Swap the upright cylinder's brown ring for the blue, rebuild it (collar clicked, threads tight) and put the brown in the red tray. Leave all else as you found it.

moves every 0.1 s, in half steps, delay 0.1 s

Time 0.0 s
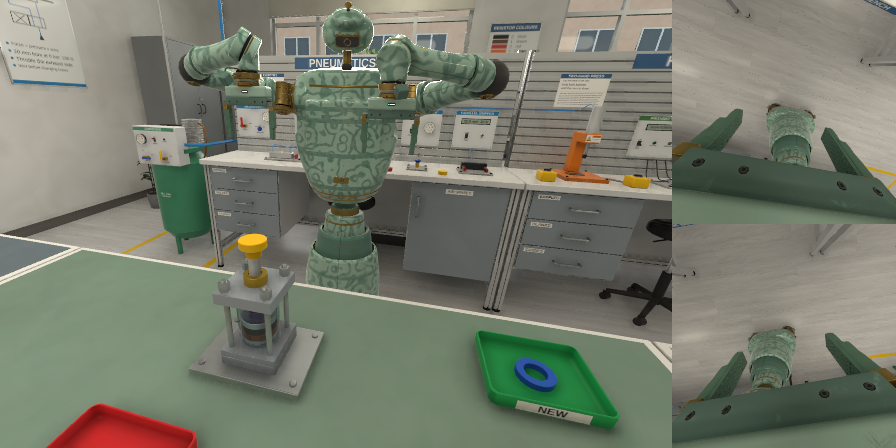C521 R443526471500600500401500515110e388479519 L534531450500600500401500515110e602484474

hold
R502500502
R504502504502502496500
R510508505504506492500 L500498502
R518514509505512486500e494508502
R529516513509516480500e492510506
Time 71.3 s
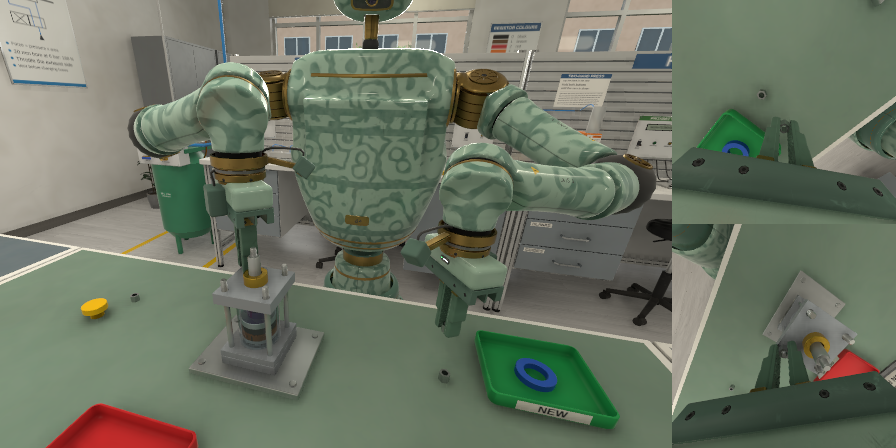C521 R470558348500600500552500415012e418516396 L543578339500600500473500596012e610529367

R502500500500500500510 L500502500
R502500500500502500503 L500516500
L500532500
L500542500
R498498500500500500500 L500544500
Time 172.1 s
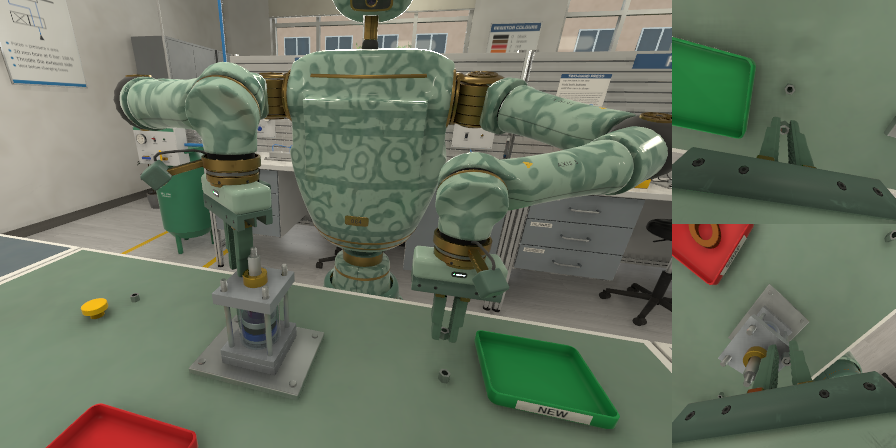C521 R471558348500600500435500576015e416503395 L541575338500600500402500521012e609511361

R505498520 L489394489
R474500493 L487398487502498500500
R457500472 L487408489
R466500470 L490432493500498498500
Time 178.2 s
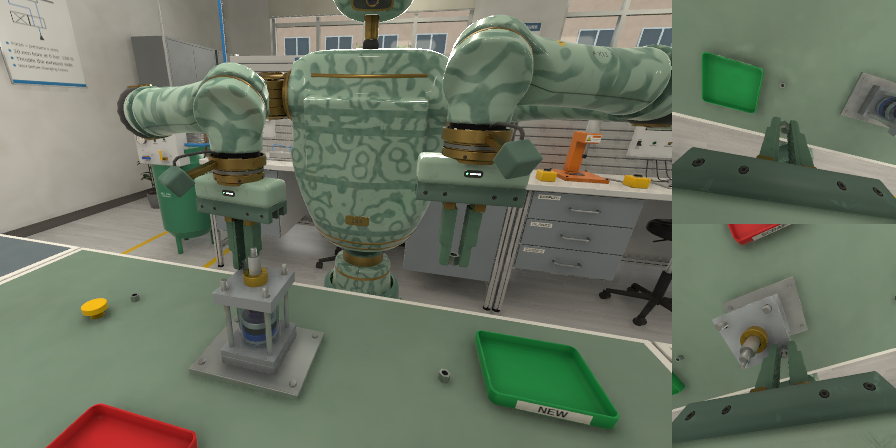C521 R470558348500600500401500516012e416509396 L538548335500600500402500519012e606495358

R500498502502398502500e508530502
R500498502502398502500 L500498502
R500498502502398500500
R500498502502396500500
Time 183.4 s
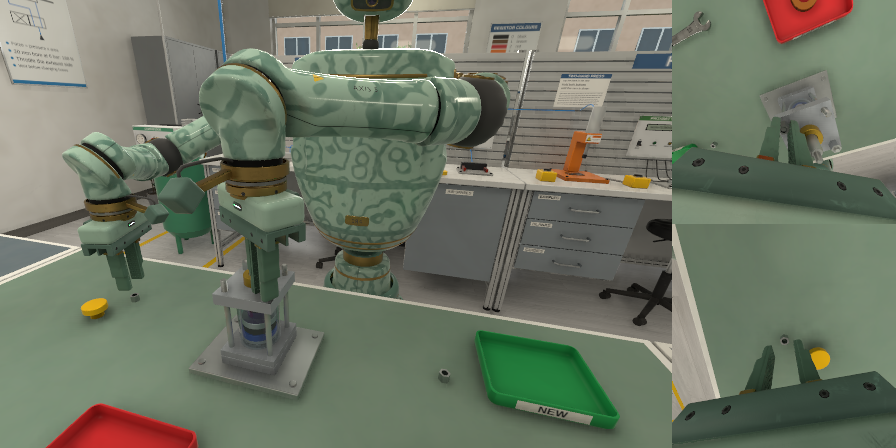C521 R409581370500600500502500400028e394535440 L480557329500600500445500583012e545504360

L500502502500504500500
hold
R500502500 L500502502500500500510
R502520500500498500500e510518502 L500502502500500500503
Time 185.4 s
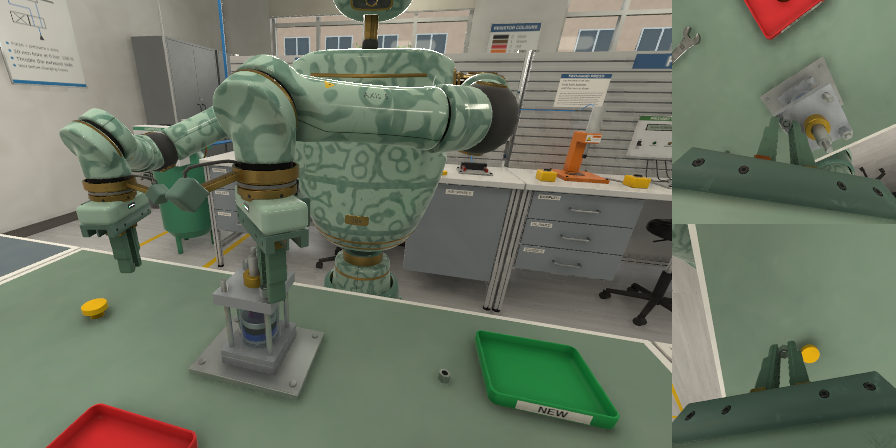C521 R413566368499600500507500400012e392526435 L483558331499600500448500586015e549506359

R522406491502494498500 L451498480
R516432493502496498500 L465498478
R510458498500496498500 L493498486
R506478500 L530498503
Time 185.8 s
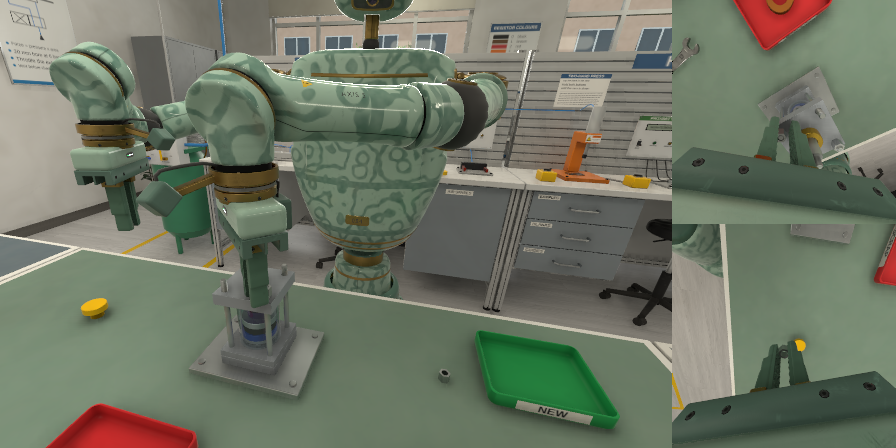C521 R417549366500600500511500401012e390516429 L477558327500600500448500586015e539505363

L547498522
L537500524
L509500518
L472500497
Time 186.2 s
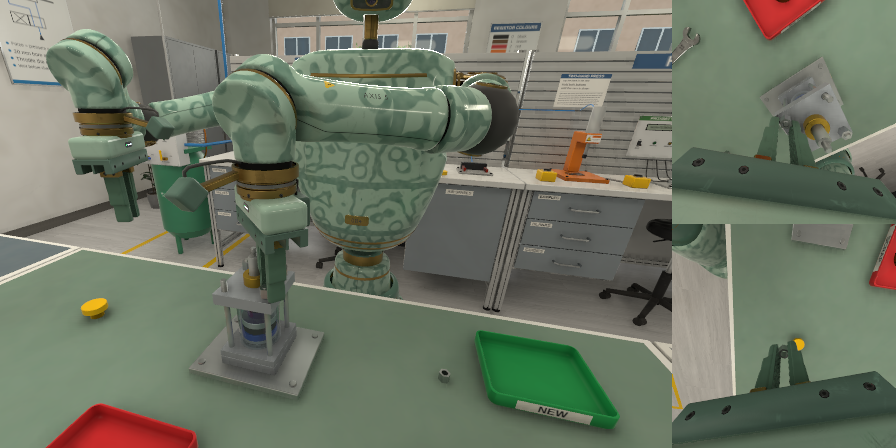C521 R418547366500600500512500401012e390515429 L483558330499600500448500586015e549506359

L451498480
L465498480
L493498486
L530498503
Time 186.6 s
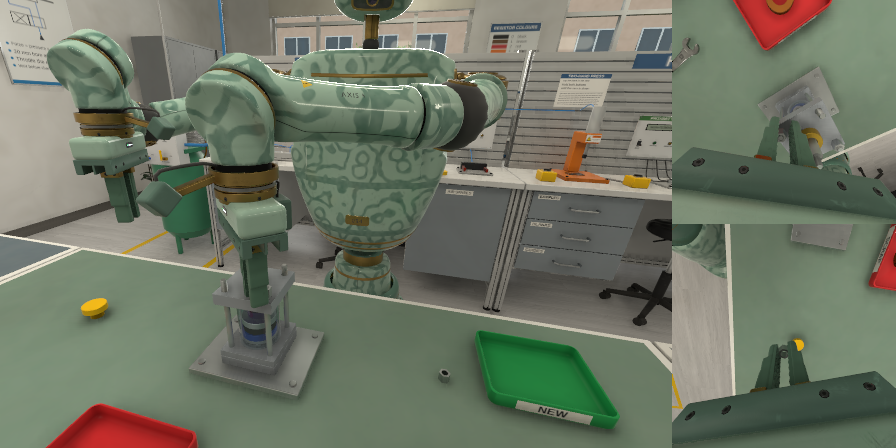C521 R418548366500600500512500401012e390515429 L477558327500600500448500586015e539505363

L549498522
L537500524
R502498500500500502500 L509500518
L472500497
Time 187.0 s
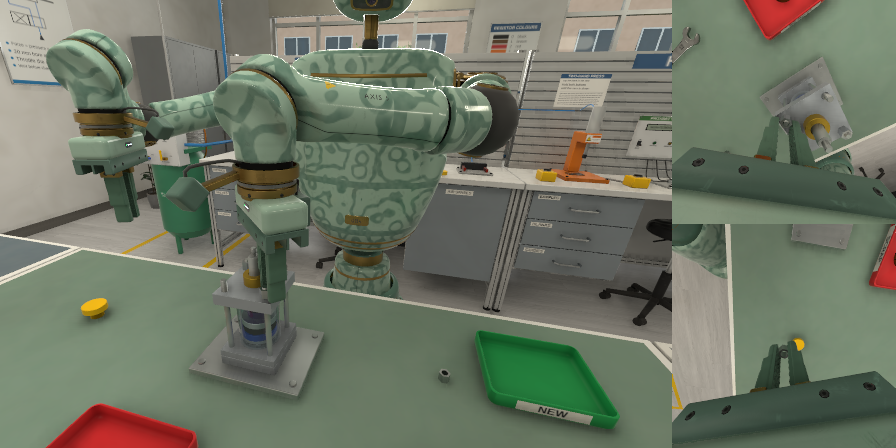C521 R418547366500600500512500401012e390515429 L483558330499600500448500586015e549506359

R500500502 L453498480
L467498480
L493498486
L528498503
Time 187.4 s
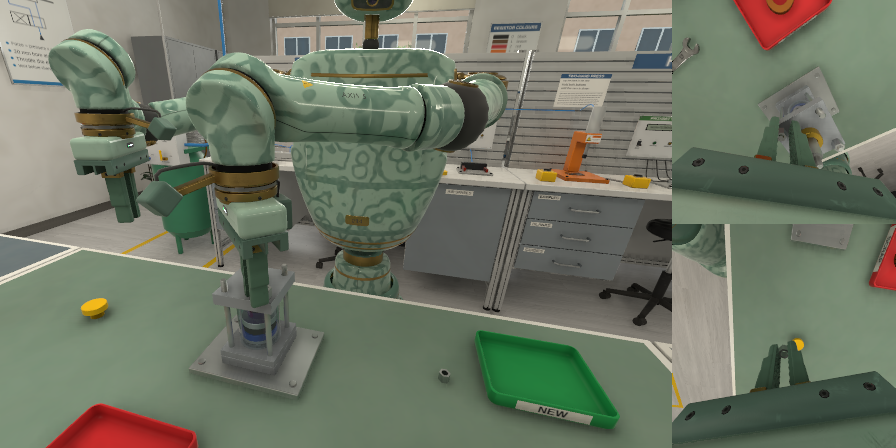C521 R418548366500600500512500401012e390515429 L477558327500600500448500586015e539505363

L547498520
L535500522
L509500516
L476500497
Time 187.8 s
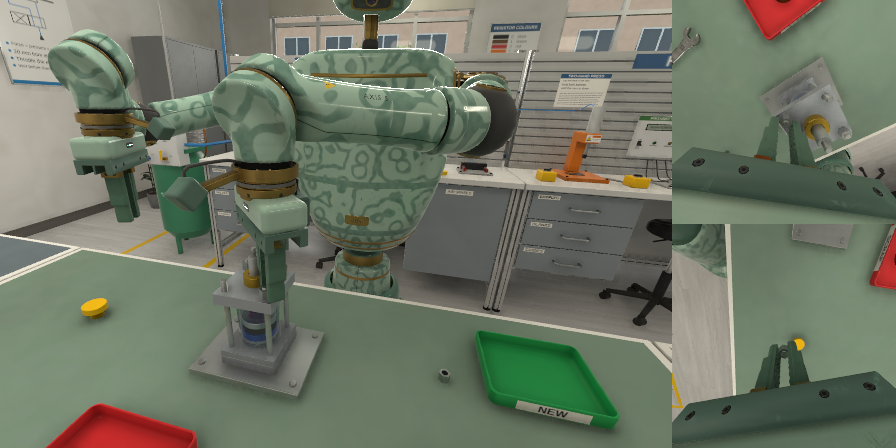C521 R418548366500600500512500401012e390515429 L483558330499600500448500586015e549507359

L455500482
L467500480
L493498488
L524498501
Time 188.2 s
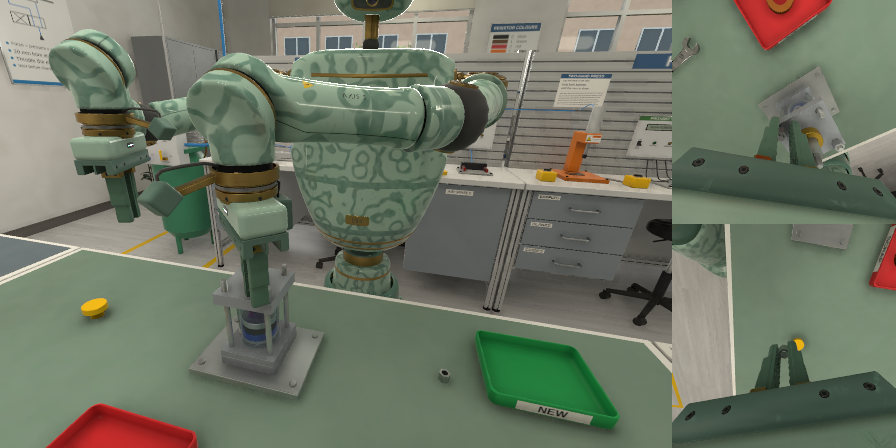C521 R418548366500600500512500401012e390515429 L477558327500600500448500586015e540505363

L541498516
L531500520
L509500516
L480500501
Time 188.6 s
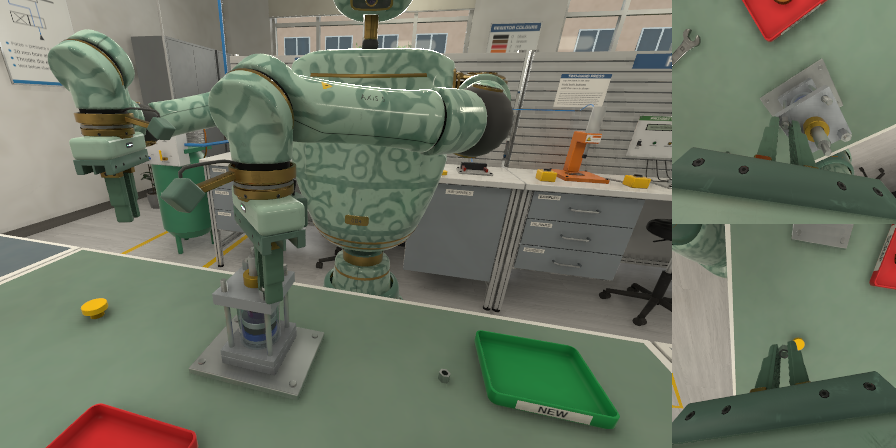C521 R418548366500600500512500401012e390515429 L482558330500600500448500586015e548507359

L463498488
L473498485
L497498488
L522498501
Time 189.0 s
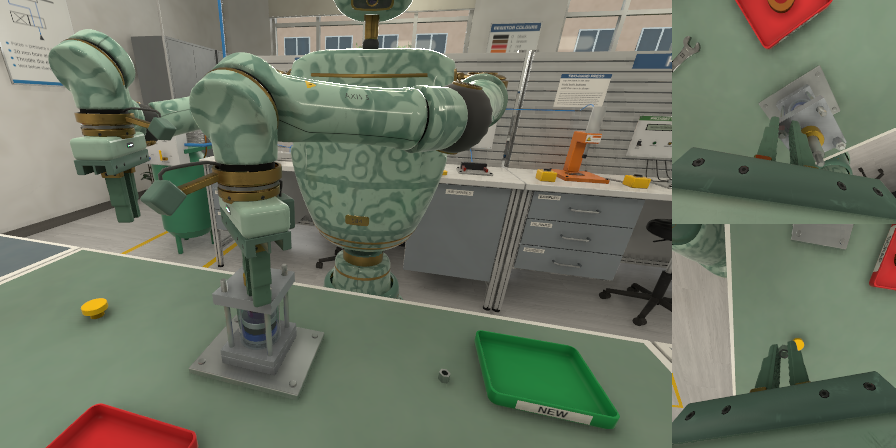C521 R418548366500600500512500401012e390515429 L478558327500600500448500586015e541506363

R502498500 L537498512
L527500517
L507500516
L480500501
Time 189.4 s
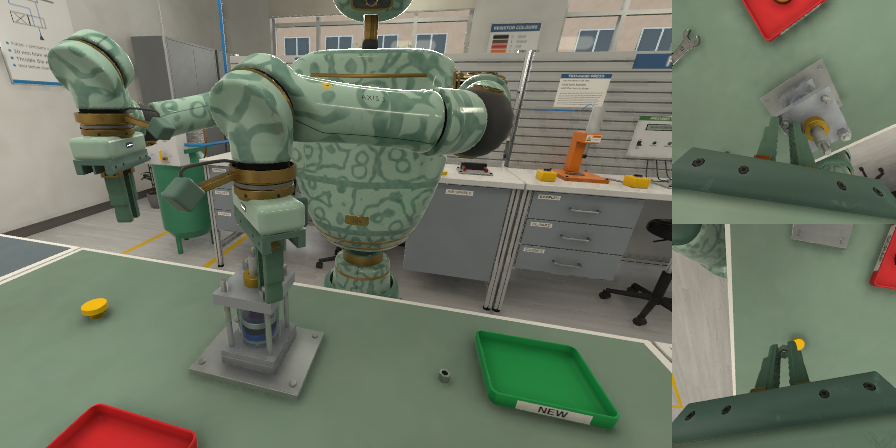C521 R418548366500600500512500401012e390515429 L482558330500600500448500586015e548507359

L463500490500500500505
L471498489
L492498492
L512498499
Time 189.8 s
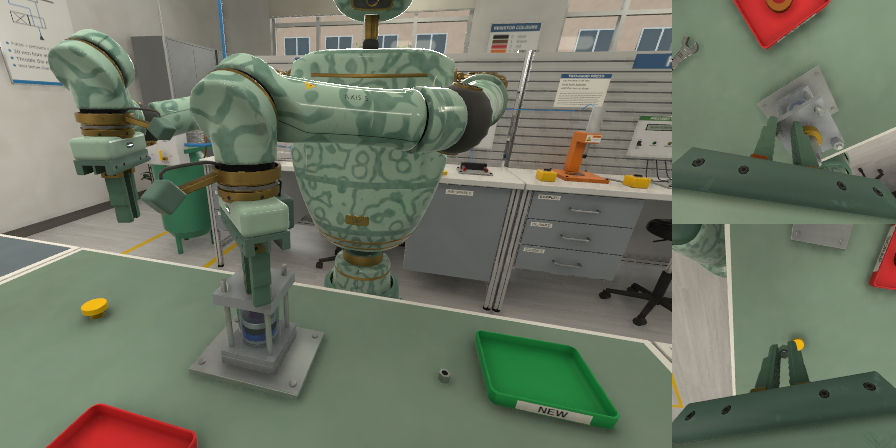C521 R418548366500600500512500401012e390515429 L477558328500600500448500586020e541506363

L520500507500500500500
L514500507
hold
hold
